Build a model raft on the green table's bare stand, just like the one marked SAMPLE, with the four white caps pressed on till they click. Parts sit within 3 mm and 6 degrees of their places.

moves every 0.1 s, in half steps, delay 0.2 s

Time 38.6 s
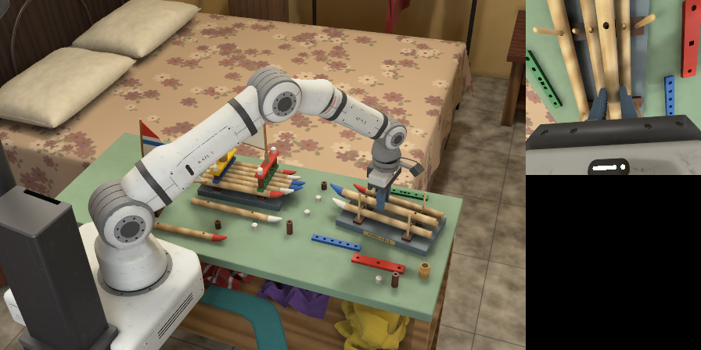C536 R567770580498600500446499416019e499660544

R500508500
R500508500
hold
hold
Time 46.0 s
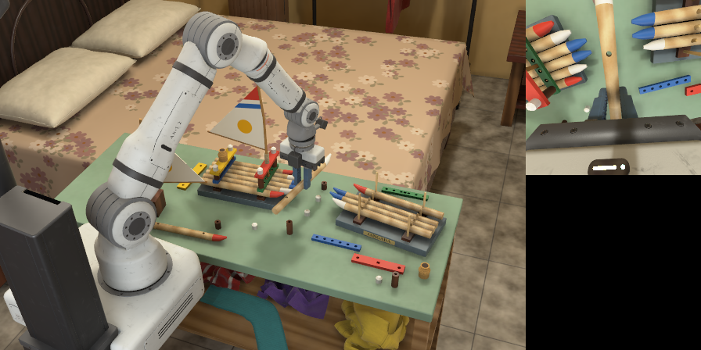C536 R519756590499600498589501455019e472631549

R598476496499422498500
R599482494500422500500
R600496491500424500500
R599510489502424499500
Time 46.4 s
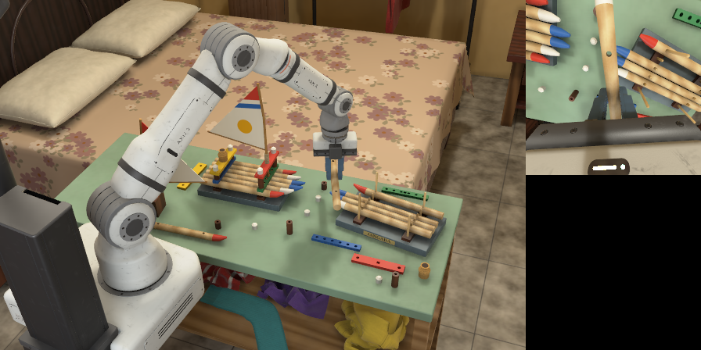C536 R543750589499600497598501519019e481638547

R598528487502424499500
R596542488503426501500
R585548493503438501500
R568548499503454501500
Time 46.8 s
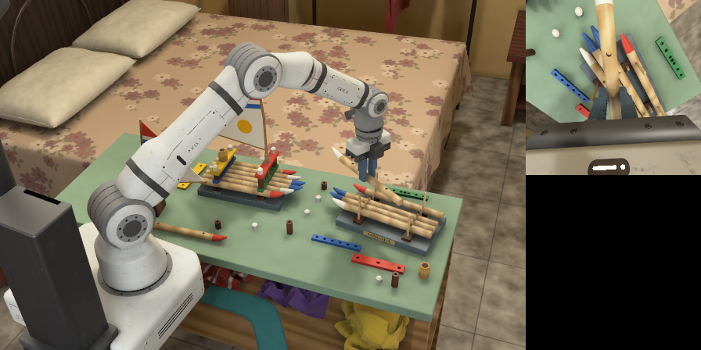C536 R562754587500600498577501563019e494654547

R541538503502472499500
R520530504502486499500
R508520503
R503512501
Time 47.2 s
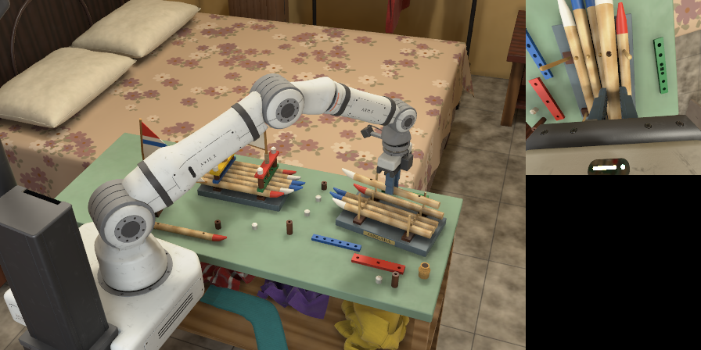C536 R575764587499600500555501584019e501668547

R500506500
R500502500
hold
hold
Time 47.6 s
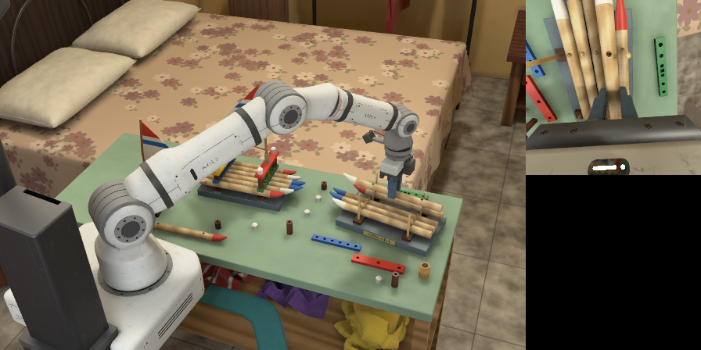C536 R575766587499600500554501584019e501669547

hold
R500506500
R500512500
R500512500
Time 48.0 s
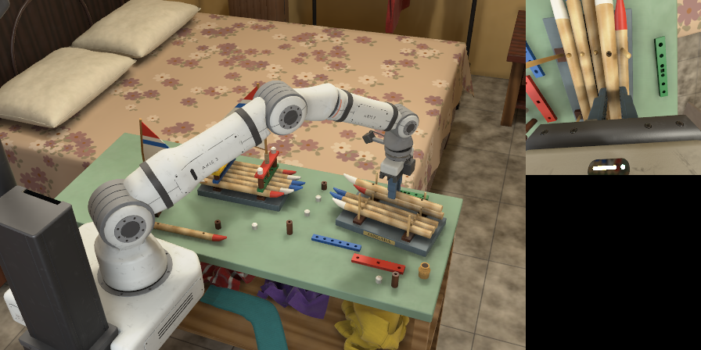C536 R575766587499600500554501584019e501670547

R500510500
R499510498
R499512498
R500512500
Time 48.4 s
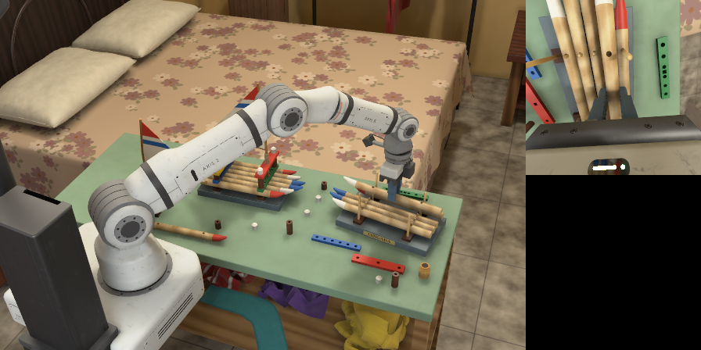C536 R575769587499600500554501584019e502671547

R500512500
R498508501
R498506501
R500504500
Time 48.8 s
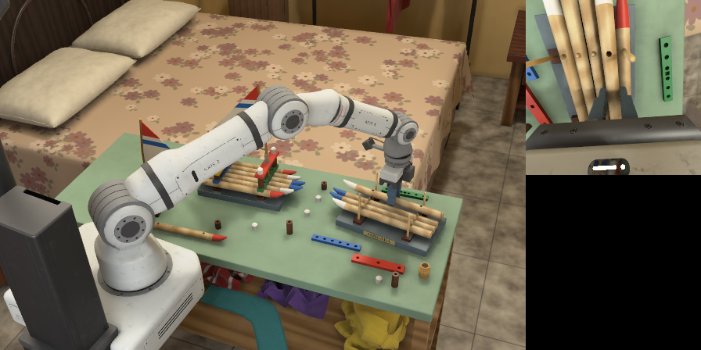C536 R575772587499600500554501584019e502673548

hold
hold
hold
R500498500500500500510
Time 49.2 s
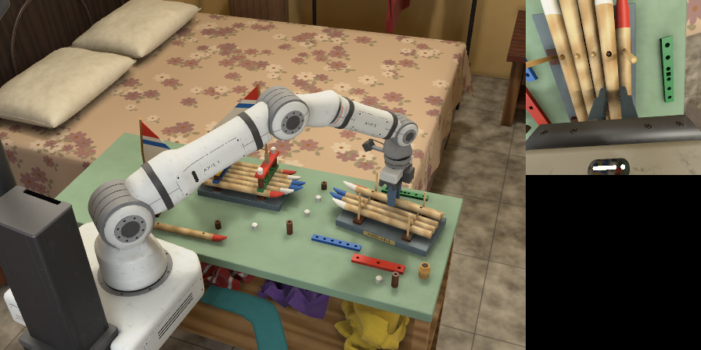C536 R575772587499600500554501584019e502673548

R500498500500500500507
hold
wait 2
R500500500
hold
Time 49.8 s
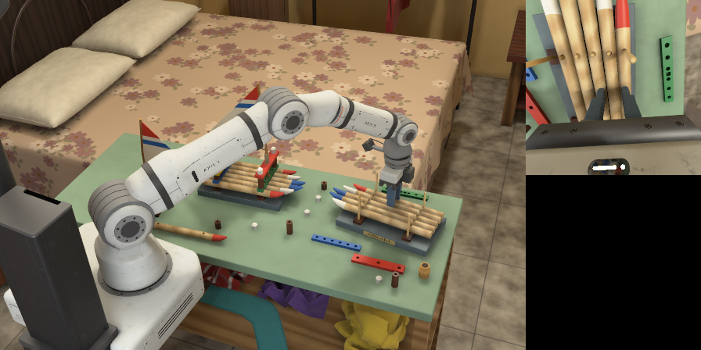C536 R575772587499600500554501584026e502673548

hold
R498484501
R498470501500500500474
R500474500
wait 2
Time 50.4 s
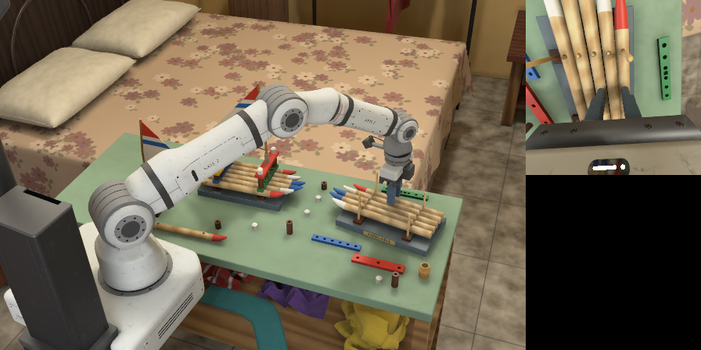C536 R575768587499600500554501584015e501671548

hold
hold
hold
R506500495
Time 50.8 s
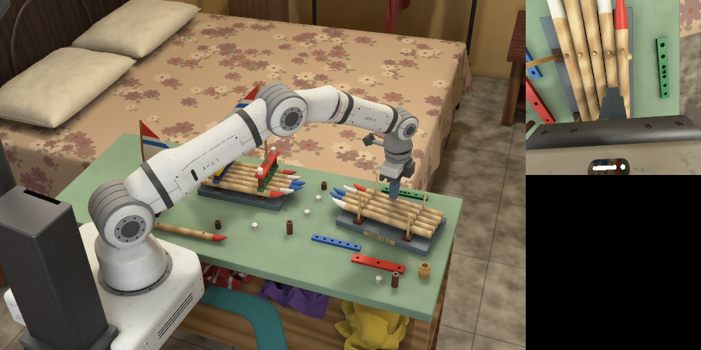C536 R575768587499600500554501584000e502671547

R510500489
R509504491
R503510496
R500514500
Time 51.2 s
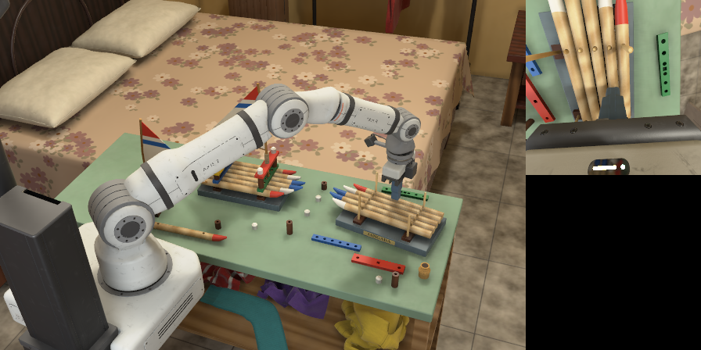C536 R577769586499600500554501584000e502672547

R500514500499500498500
R500512500
R499510498
R499500498
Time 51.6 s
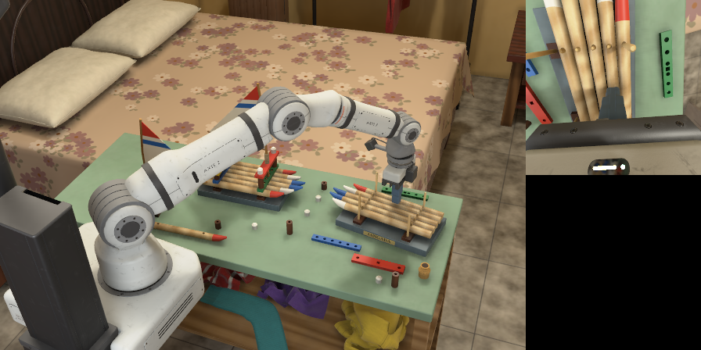C536 R577771586499600500554501584000e503673547

R500492500
R500490500
hold
hold
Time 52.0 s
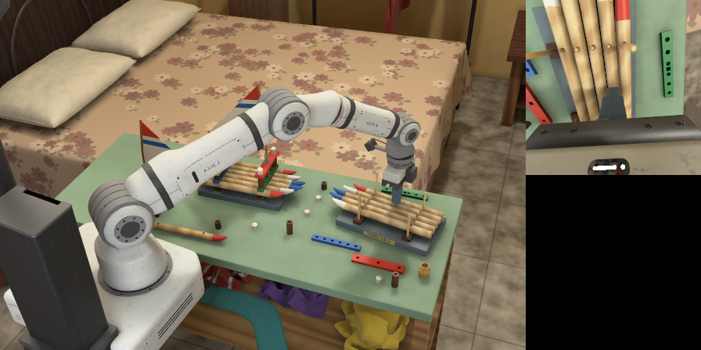C536 R577771586500600500554501584000e503673547

hold
R498480501
R496460497
R486452484499500498500
R470458470497502499537
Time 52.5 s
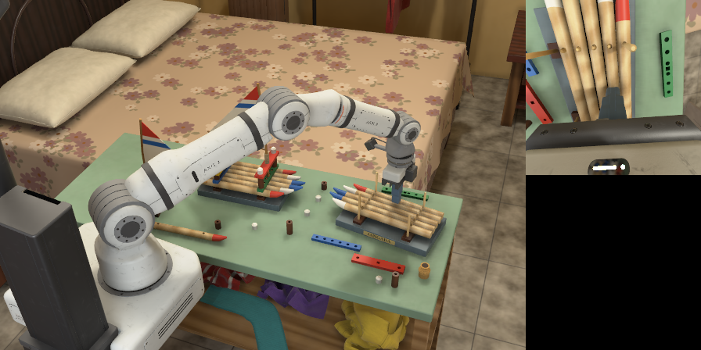C536 R577768586499600500554501584000e502670547

R447466448495504498500
R427474428492504497500
R409482423490504498500
R399490430490504498500
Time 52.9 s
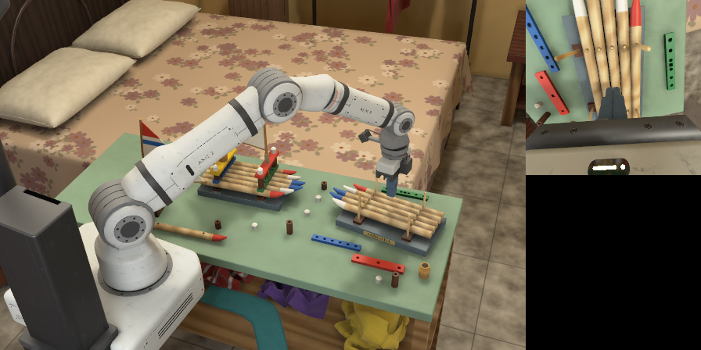C536 R568760577501600497556502583008e495651542

R390496448490502498500
R382500465490502498500
R380504483490500498500
R377506498490498498500
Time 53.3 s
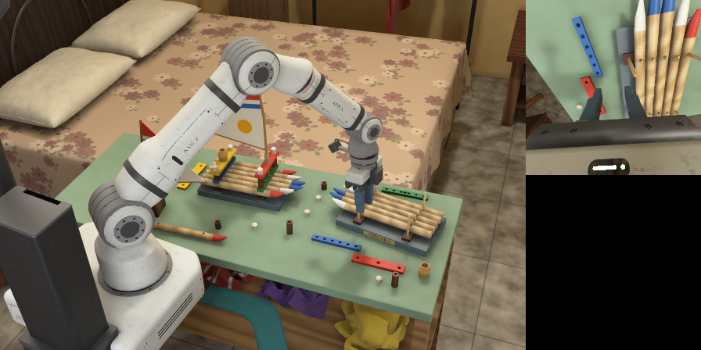C536 R543758563504599489558507581037e483634538

R376506505491498500500
R376506509491498500500
R379508510493498499500
R379508510493498499500
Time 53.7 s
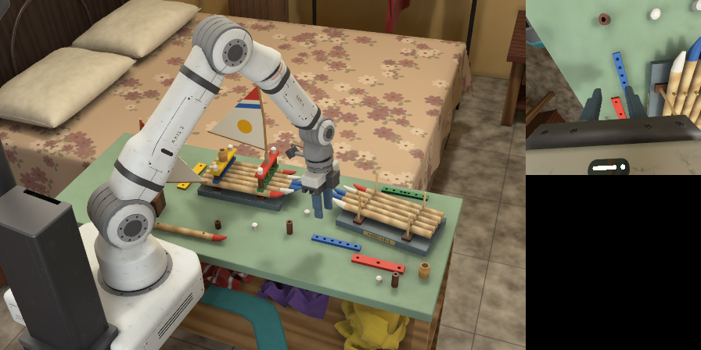C536 R516759563506598483557511581037e470625542

R377508511493498499500
R378508513493498499500
R378508513493498499500
R378508513495498498500
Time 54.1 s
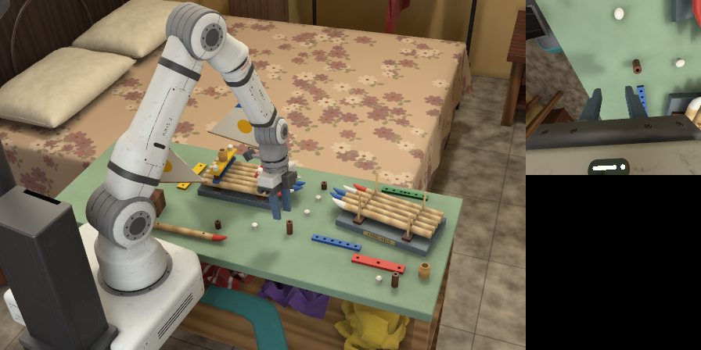C536 R490761566508597477556514582037e457621548

R378510513495496498500
R378510513495496498500
R378512513499494498500
R379516515503490496500
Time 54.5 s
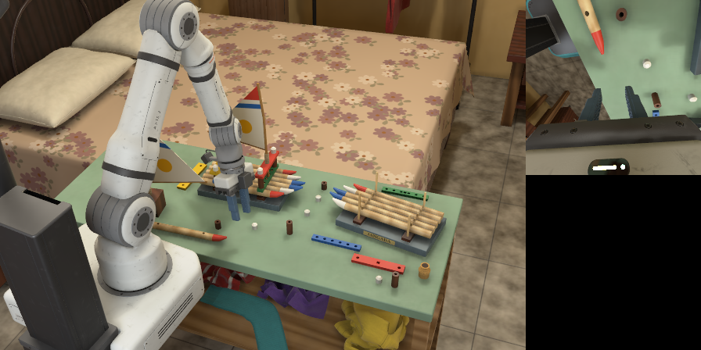C536 R463763568512596473554516583037e442620555

R382520517506484495500
R388526524511480495500
R409528532515480495500
R434528538516480497500
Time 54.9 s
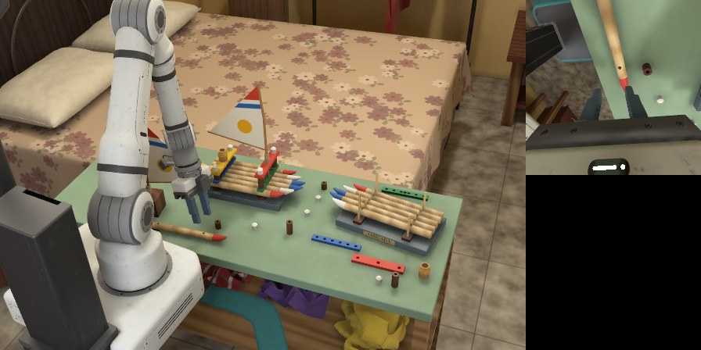C536 R438767572519596479545510589037e424621561

R462528531513484499500
R482526519509490500500
R495520509
R499514503
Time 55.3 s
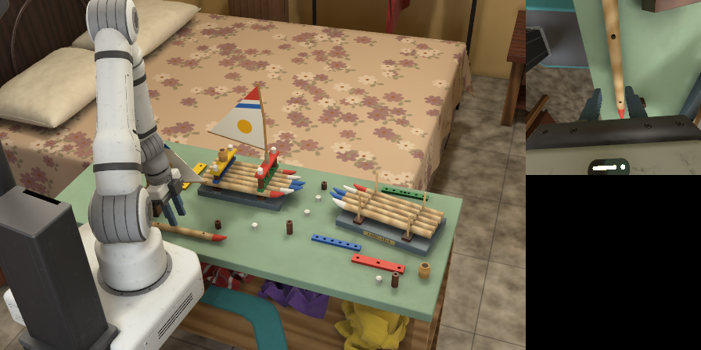C536 R429773578523597491535500594037e415625567

R501508502
hold
R500500500
hold
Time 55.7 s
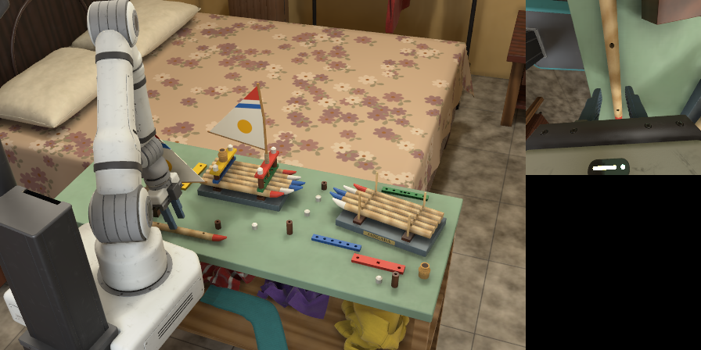C536 R429775579523597492534500594037e415626569

R500502500
R507508501
R514518502501498502500
R513526500
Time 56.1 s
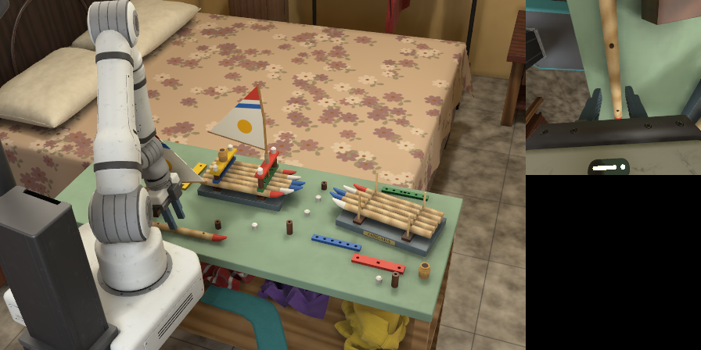C536 R430776579523597492534500594037e416627569

R508526498
R504524498
R504518498
R504512498
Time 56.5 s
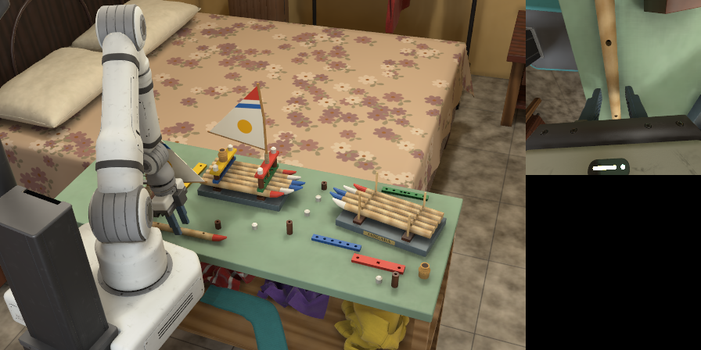C536 R431782579522597492533500594037e418632574

R502506499
hold
hold
hold
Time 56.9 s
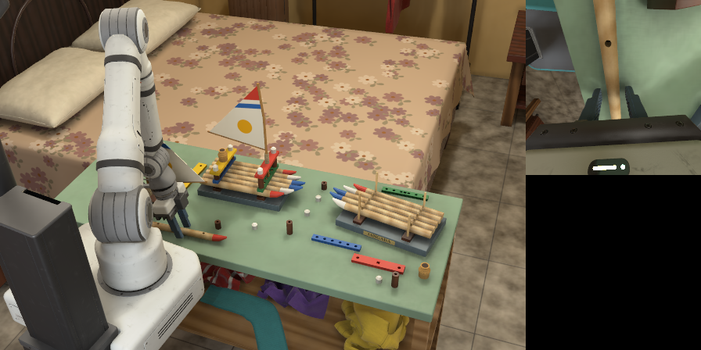C536 R432783578522597492533500594037e418634576

R500500500500500500463
hold
hold
hold
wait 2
